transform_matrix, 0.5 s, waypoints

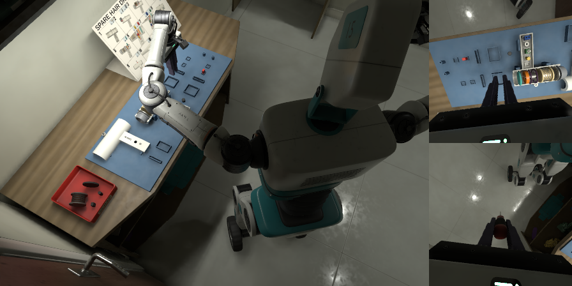R 331 -359 290, 0 0 -100, 20 98 0, 29. L 573 383 141, 0 0 -100, -79 61 0, 14. Base. Camera -255 363 1091, 43 -8 -90, -19 -98 0
right matrix: -0.980 0.198 0.004 0.331 0.198 0.980 0.003 -0.359 -0.003 0.003 -1.000 0.290; gripper: 0.029
left matrix: -0.613 -0.790 0.000 0.573 -0.790 0.613 0.000 0.383 0.000 0.000 -1.000 0.141; gripper: 0.014
base: 0.000 0.000 0.000

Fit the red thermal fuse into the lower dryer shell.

right matrix: -0.980 0.198 0.004 0.331 0.198 0.980 0.004 -0.359 -0.003 0.005 -1.000 0.290; gripper: 0.000
left matrix: -0.612 -0.791 0.002 0.634 -0.791 0.612 0.000 0.255 -0.001 -0.001 -1.000 0.128
